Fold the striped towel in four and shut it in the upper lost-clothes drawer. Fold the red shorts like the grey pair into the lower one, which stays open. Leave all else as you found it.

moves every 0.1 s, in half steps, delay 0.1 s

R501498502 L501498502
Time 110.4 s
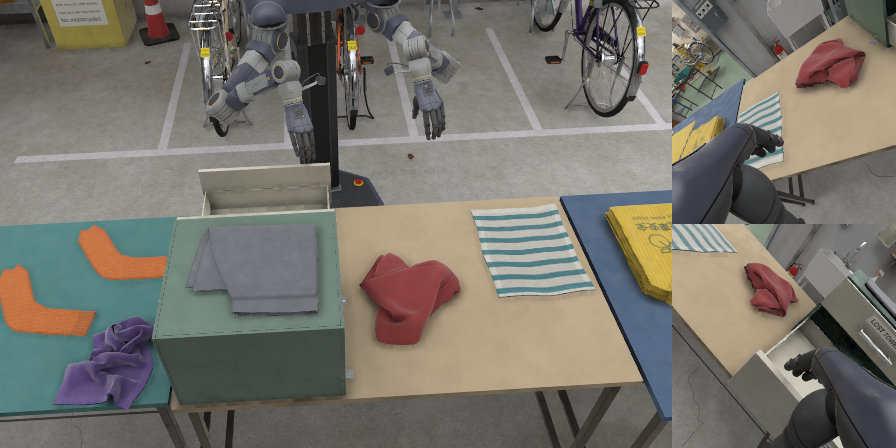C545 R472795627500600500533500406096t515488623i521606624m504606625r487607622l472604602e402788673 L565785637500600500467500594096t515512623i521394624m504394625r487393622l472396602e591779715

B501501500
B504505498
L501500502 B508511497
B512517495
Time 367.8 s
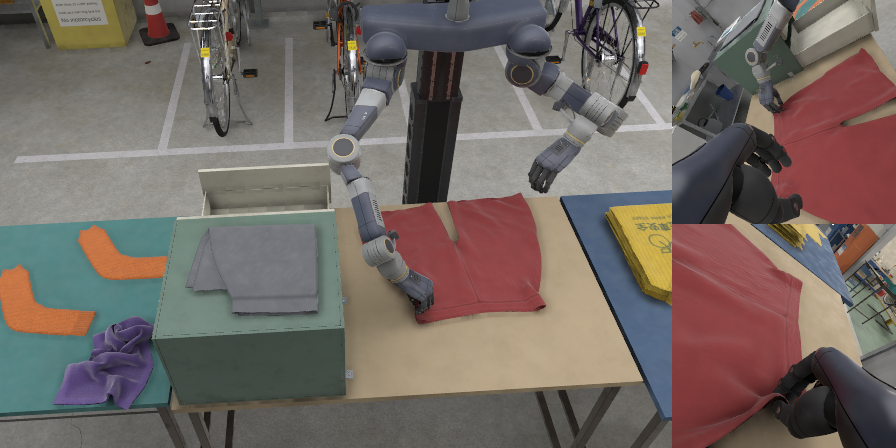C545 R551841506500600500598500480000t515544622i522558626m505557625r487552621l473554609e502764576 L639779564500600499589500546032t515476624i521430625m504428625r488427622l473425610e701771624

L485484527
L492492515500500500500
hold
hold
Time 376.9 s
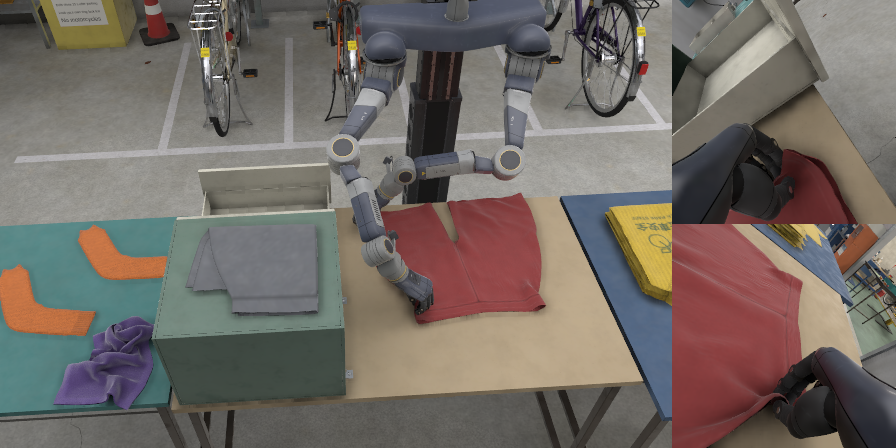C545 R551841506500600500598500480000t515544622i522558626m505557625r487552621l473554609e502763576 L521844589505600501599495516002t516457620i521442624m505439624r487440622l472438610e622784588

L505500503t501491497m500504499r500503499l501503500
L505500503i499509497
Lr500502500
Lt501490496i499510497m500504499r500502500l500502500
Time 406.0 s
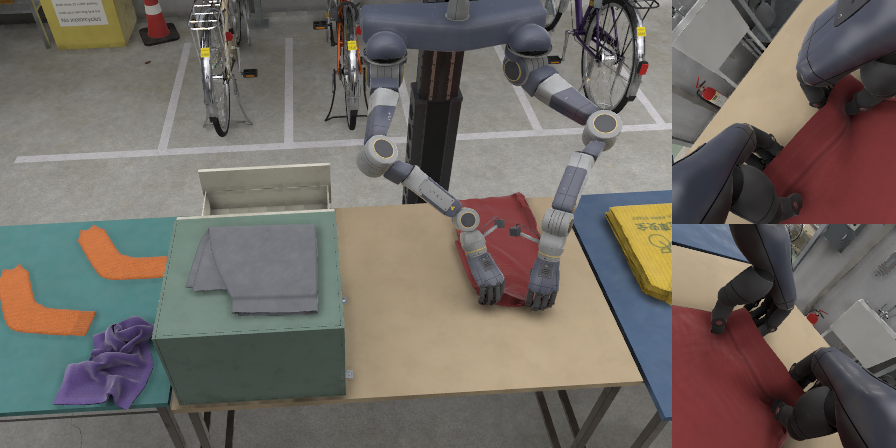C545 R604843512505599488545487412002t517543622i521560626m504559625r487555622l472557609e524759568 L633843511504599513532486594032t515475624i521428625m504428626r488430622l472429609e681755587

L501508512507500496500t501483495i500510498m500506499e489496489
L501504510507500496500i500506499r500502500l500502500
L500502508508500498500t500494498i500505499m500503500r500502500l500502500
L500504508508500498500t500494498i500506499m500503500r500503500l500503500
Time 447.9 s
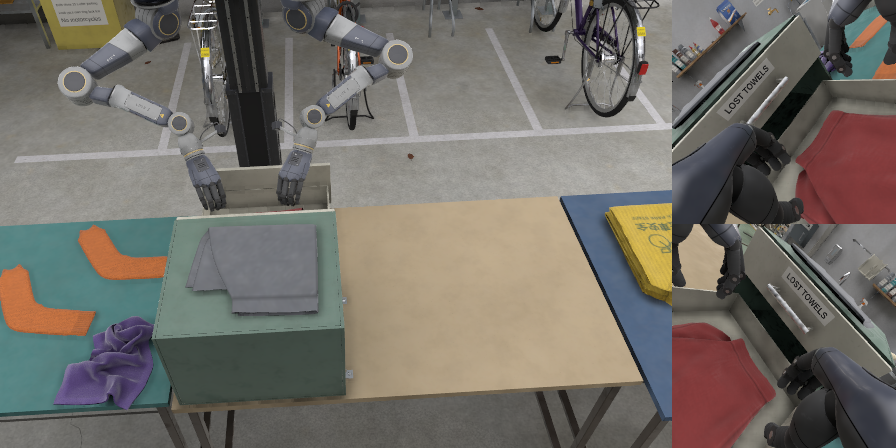C545 R408797570508599486551484415042t515518624i521575625m504576625r487576622l472577609e316727614 L462797573493599484541517590041t515481624i521425625m504424625r488424622l472422609e541727643

R490472515502498501500 L511472516503502497500
R489472513502498501500 L511472516
R489472513502498501500 L511472516504502499500
R489470513503498503500 L513470515
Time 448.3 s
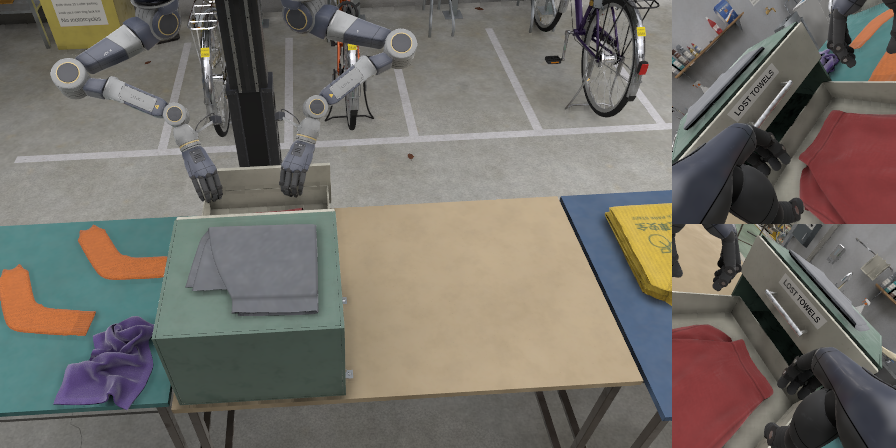C545 R406792572508599487552485416042t515518624i521575625m504576625r487576622l472577609e314722614 L464792576494599486542515590041t515481624i521425625m504424625r488424622l472422609e544721643

R491470513 L512470513502502499500
R491470513502498501500 L512470513504502499500
R489470511502498501500e493454496 L512470513
R489470511502498501500e496452495 L512470513503502497500
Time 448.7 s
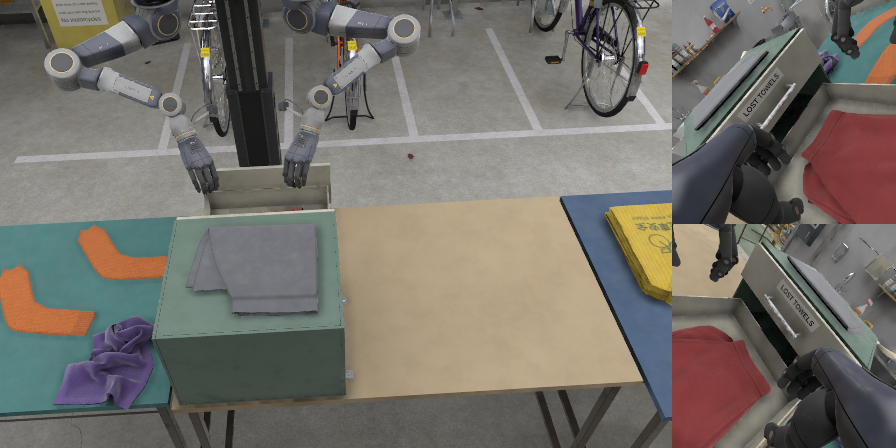C545 R404785575506599490553488416042t515518624i521575625m504576625r487576622l472577609e312715614 L467785579495599489543512589041t515481624i521425625m504424625r488424622l472422609e546711643

R491470511502498501500e496460499 L513472511
R490470509502498501500 L511472509502502499500
R491474507502498501500 L511474509
R493480506502500501500 L508480508502500499500
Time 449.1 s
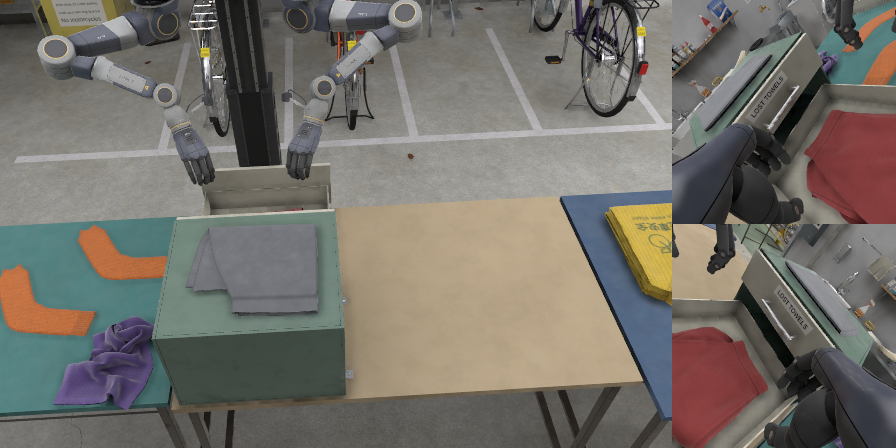C545 R402778577505600492555490417042t515518624i521575625m504576625r487576622l472577609e310704614 L470778581496599491544510589041t515481624i521425625m504424625r488424622l472422609e547698645

R495486505 L505486505
R497492503 L503492503
hold
hold
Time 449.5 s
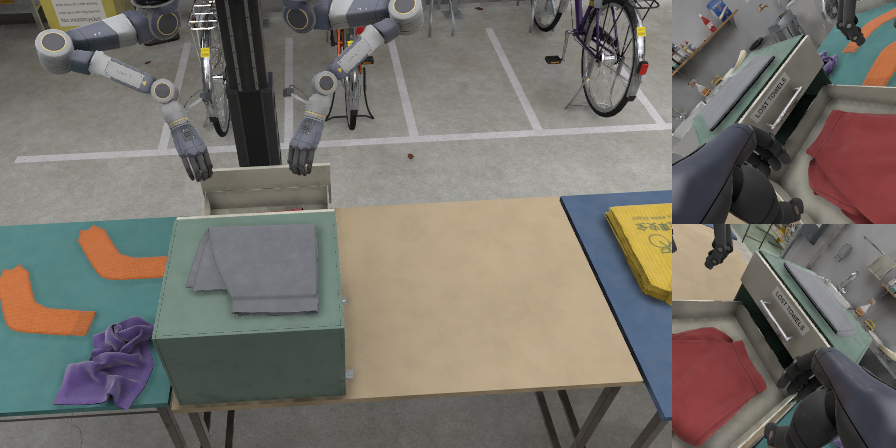C545 R401777577505600492555491417042t515518624i521575625m504576625r487576622l472577609e310702614 L471777581496600491544510589041t515481624i521425625m504424625r488424622l472422609e547695645

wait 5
R497496503t500499500i500501500m500501500r500501500l500502500 L501494502t500502500i500499500m500499500r500499500l500499500
R493492504t500496500i500504500m500504500r500504500l500504500 L503490503t500504500i500496500m500496500r500497500l500496500
R489486505 L506486507
R487482506i500504500m500503500l500503500 L508482508t500504500m500497500r500497500
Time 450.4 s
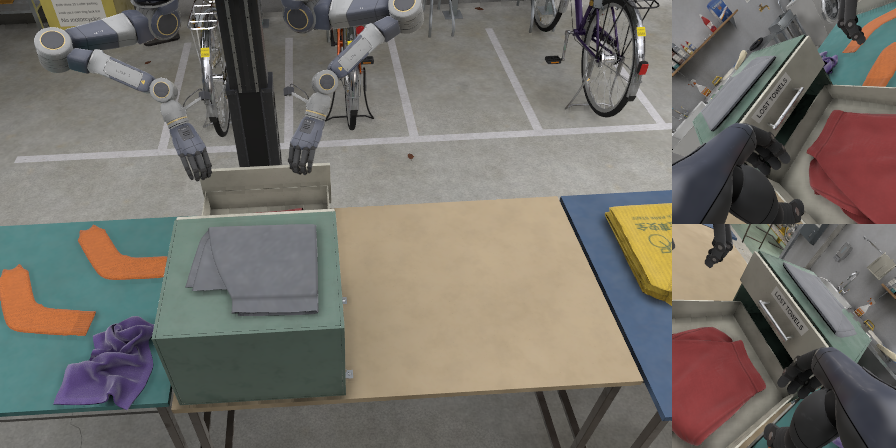C545 R400776577505600492555491417047t514516624i521577625m504578625r487578622l472580609e309701615 L472775581496600491544510589046t515483624i521423625m504422625r488422622l472420609e547694646

R485478504t501496500i500505500m500504500r500504500l500505500 L508476508502502499500t500505500i500496500m500496500r500495500l500496500
R485476504l500504500 L508476506i500496500
R488484503 L505486503500500500500
Le505514509
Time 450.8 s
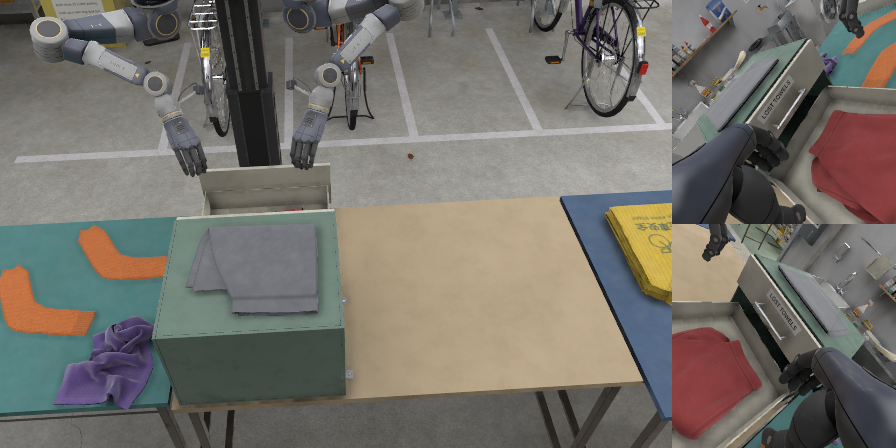C545 R397771578505600492555491417055t515512624i521582625m504582625r487583622l472585609e307695618 L474771582496600492545509589055t514488624i521418625m504418625r487417622l472415609e546686647

R499498502t500496500i500503500m500503500r500503500l500503500 L501498504t501503500i500497500m500496500r500497500l500497500e508528514
R495490504m500504500r500504500l500502500 L505488505t501504500i500497500e505514517
R487480506l500502500 L510480507i500497500r500497500l500497500e501490518
R481474507t500495500i500504500m500505500r500505500l500503499 L511476509t500505500i500495500m500496500r500495500l501498500e499476519
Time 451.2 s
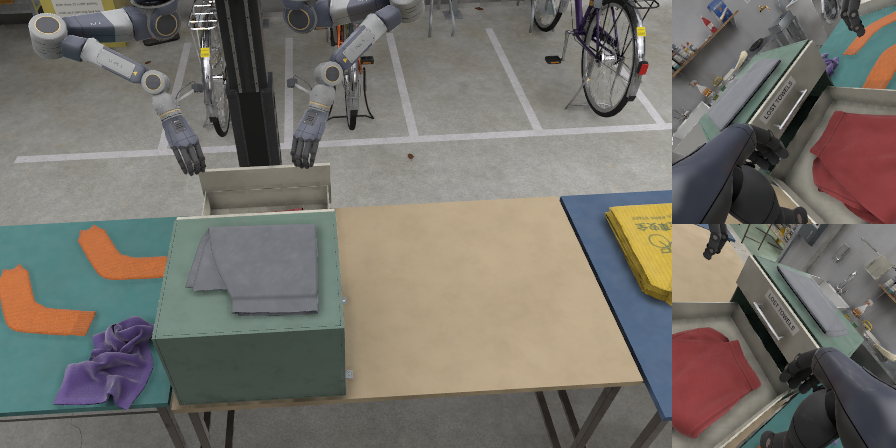C545 R396770578505600492555491417062t515509624i521585625m504585625r487586622l472588609e307693619 L475769583496600492545509589061t515491624i521415625m504415625r487415622l472412609e547688651

R483476507 L508476508e498476517
R489486505l500503499e496484514 L505484505l500498499e502498514
Rl500501500e497498505 Le505522511
Rt500499500i500501500l500501500 Lt500502500i500499500m500498500r500499500l500497499e507532509
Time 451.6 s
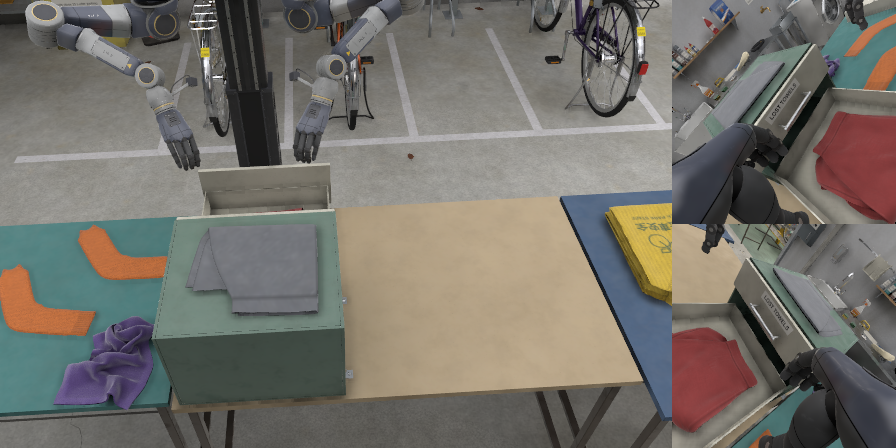C545 R393766579505600492555491417069t515505624i521589625m504589625r487590622l472591608e305687623 L476765584496600492545509589069t515495624i521411625m504411625r487410622l473411609e547685655

R496492501t500497500i500504500m500503500r500503499l500503499e496498507 L505494503t500503500i500497500m500496500r500497500l500494498e506520515
R487482504t500499500i500502500m500501500r500501499l500501500e487498522 L508482508t500501500i500499500m500498500r500499500l500496499e500500521
R481476507t500494500i500506500m500506500r500506500l500505498e484498531 L509474510t500505500i500494500m500495500r500495500l499494498e498480521
R482474509t500498500i500501500m500501500r500501500l500501500e482498534 L509474510t500502500i500498500m500499500r500498500l500499499
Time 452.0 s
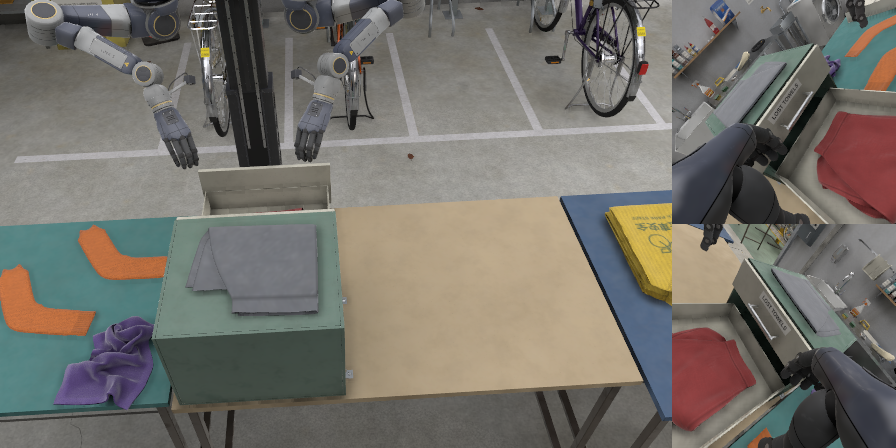C545 R391763579505600492555491417074t515503624i521591625m504591625r487591621l472593608e304687626 L478763584496600492545509589074t515497624i521409625m504408625r487408622l473407608e549689659

R481474507t500492500i500507500m500507500r500507500l500506497e490490530 L510476507t500508500i500493500m500493500r500493500l500494497
R483476505t500495500e491486527 L510476507l500495498e495478520
R490484503e495492518 L509482504e500504516
R497494503e498498507 Lt500501500e505528511
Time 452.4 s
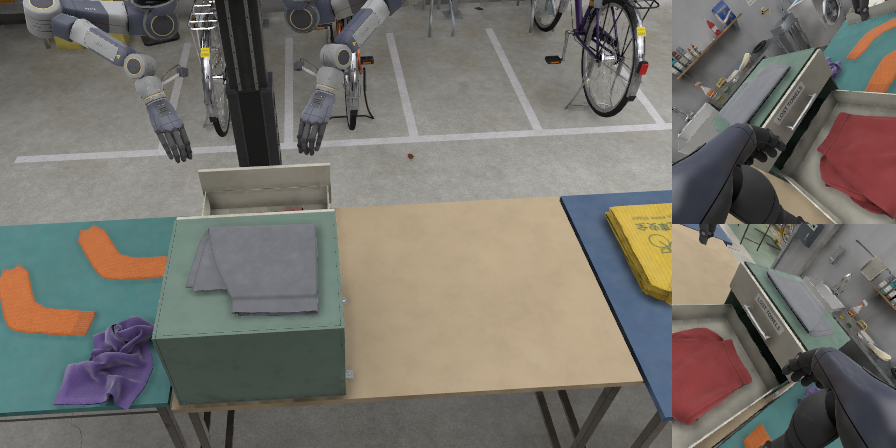C545 R388758580505600492555491417088t515495624i522598625m504598625r487598621l472599605e301685633 L480758586496600492545509589088t515505624i521402625m504402625r487402622l473403606e548683663

Rl500499500 Le508540508
R499496502t500496500i499503500m500504500r500504500l500502499e499502502 L501498504t500503500i500496500m500496500r500496499l500497499e507540509
R491488505l500501500e494504514 L505488505e502524516
R485480506t500496500i500504500m500505500r500504500l500502500e491504527 L508480508t500504499i500496499m500495500r500495500l500497498e500506516
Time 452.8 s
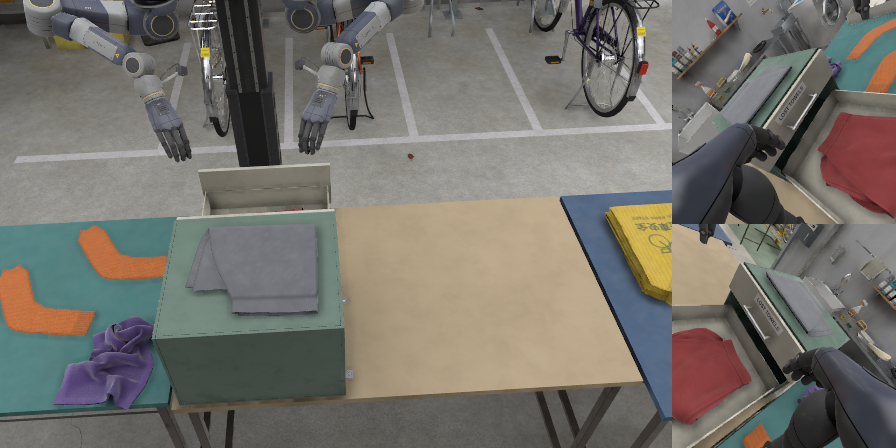C545 R387757580505600492555491417093t515493624i521601625m504600625r487601622l472600604e301685635 L481757586496600492545509589093t515507624i521398625m504399625r487399622l472400604e549690666

R483478507t500497499i500503499m500504500r501504500l500503499e491502527 L508476508t500503499i500498499r500496500l500497498e497492518
R485480506t500497499i500503499m500504500r501504500l500504498e494500524 L507478509502502499500t500504499i500497499m500496500r500496500l499496498e497488511
R488484503e497494518 L506484507e498490507
R492490502r500501500e501490510 L505490503500500500500l499496498
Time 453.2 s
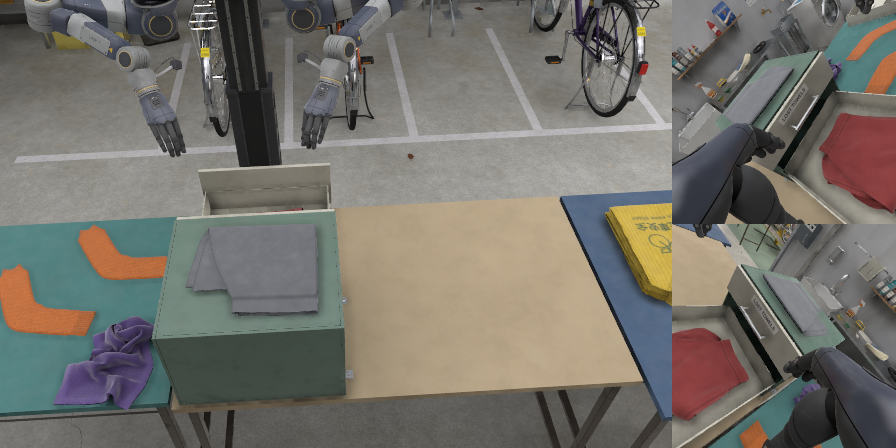C545 R384752581505600492555491417096t515488623i521603625m503606625r488607621l472604602e299685642 L483752587496600493545508589096t515512623i521396625m504394625r487393621l472397603e549689671

Re501494504
R501498502502500499500
hold
R499498502
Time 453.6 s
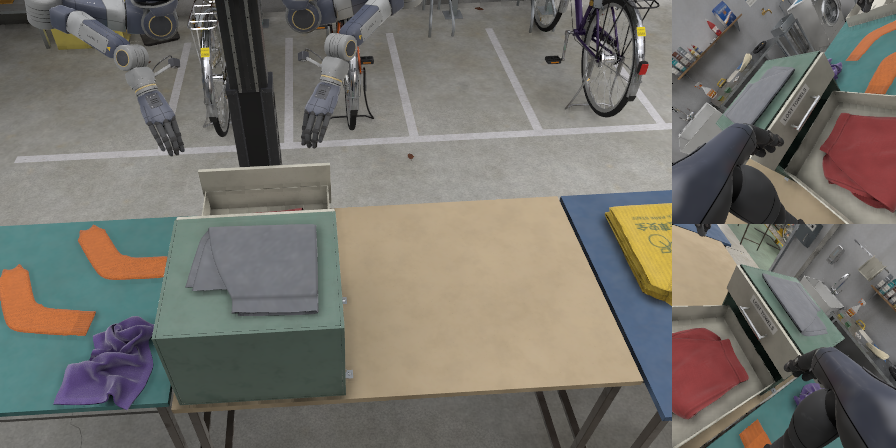C545 R383752581505600493555492417096t515488623i521604625m503606625r488607621l472604602e299683642 L483752587496600493545508589096t515513623i522394624m504393625r487393621l472396602e549688671

hold
hold
hold
L501498502
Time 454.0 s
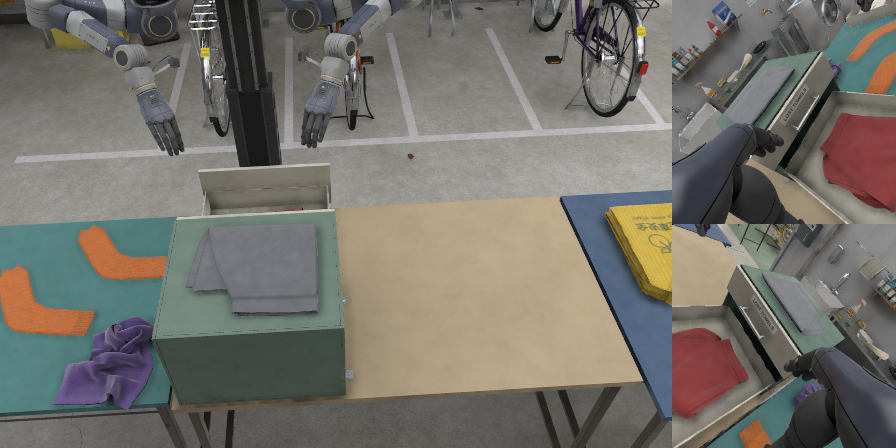C545 R383752581505600493555492417096t515488623i521604625m503606625r488607621l472604602e299683643 L483752587496600493545508589096t515513623i522394624m504393625r487393621l472396602e549688671

hold
hold
hold
hold
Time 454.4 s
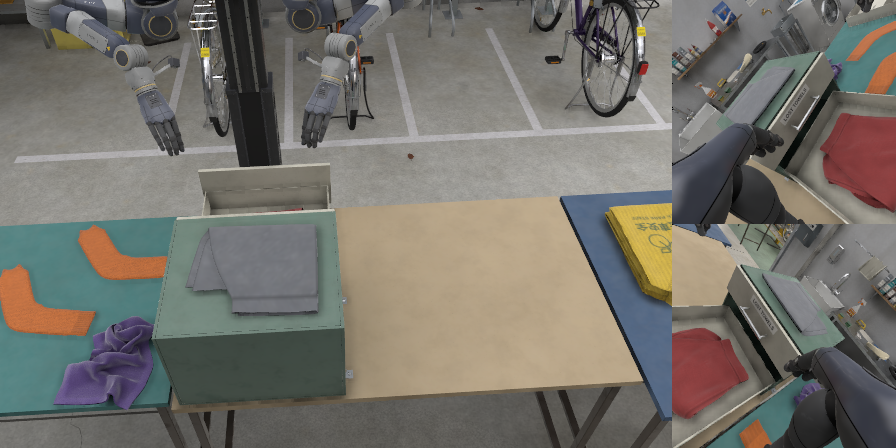C545 R383752581505600493555492417096t515488623i521604625m503606625r488607621l472604602e299683643 L483752587496600493545508589096t515513623i522394624m504393625r487393621l472396602e549688671

hold
hold
hold
hold
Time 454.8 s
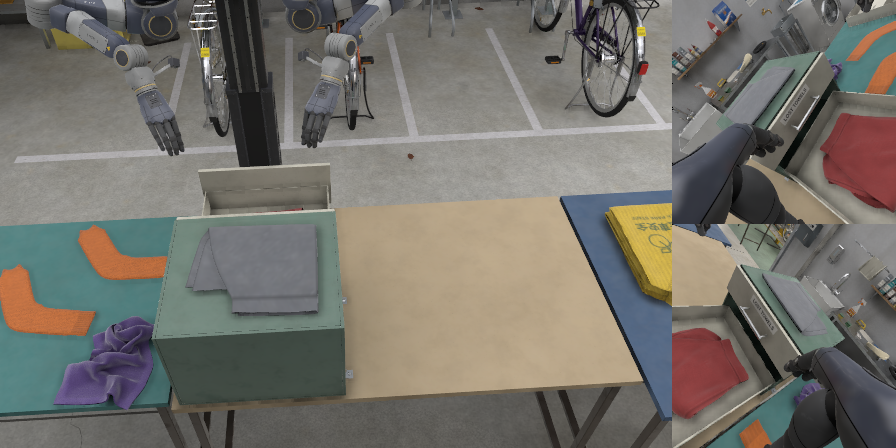C545 R383752581505600493555492417096t515488623i521604625m503606625r488607621l472604602e299683643 L483752587496600493545508589096t515513623i522394624m504393625r487393621l472396602e549688671

done
